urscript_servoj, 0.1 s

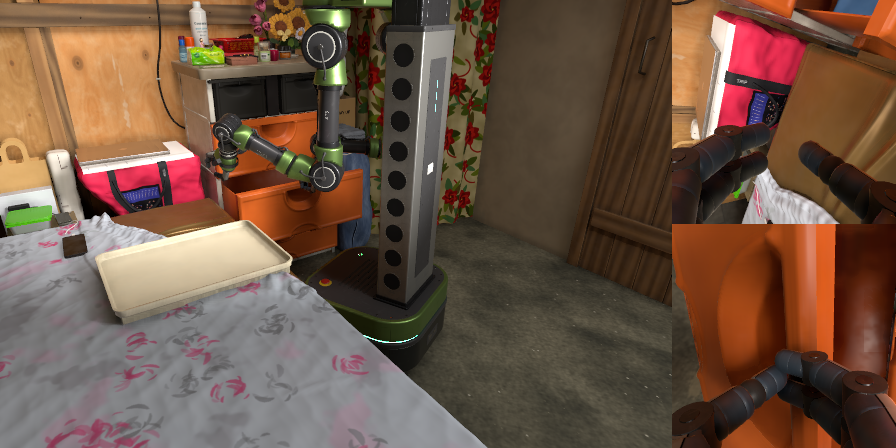R joints -37 -16 112 -6 -92 59, 406 -100 529, 68 -28 -68, 63 -26 73, 0, tips 0 -7 143, 12 3 145, -12 1 145. L joints 23 -6 125 18 -107 -27, 517 289 691, 82 -26 -51, -53 0 -85, 20, tips 0 19 146, 12 -18 146, -12 -18 146. Torso joints 368. Base. Camera -701 1388 1192, 49 -77 -41, -84 -54 0
servoj([-0.6444, -0.2874, 1.9474, -0.1070, -1.5985, 1.0259]) # right
rq_move(255) # right
set_thumb([0.000, -0.007, 0.143]) # right
set_index([0.012, 0.003, 0.145]) # right
set_middle([-0.012, 0.001, 0.145]) # right
servoj([0.4043, -0.1041, 2.1789, 0.3119, -1.8640, -0.4795]) # left
rq_move(214) # left
set_thumb([0.000, 0.019, 0.146]) # left
set_index([0.012, -0.018, 0.146]) # left
set_middle([-0.012, -0.018, 0.146]) # left
set_torso([0.368])
set_base([0.000, 0.000, 0.0000])

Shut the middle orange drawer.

servoj([-0.5828, -0.2656, 1.9217, -0.1254, -1.5664, 0.9653]) # right
set_thumb([0.000, -0.007, 0.144]) # right
set_index([0.012, 0.004, 0.146]) # right
set_middle([-0.012, 0.004, 0.146]) # right
rq_move(215) # left
set_base([0.000, 0.000, -0.0003])
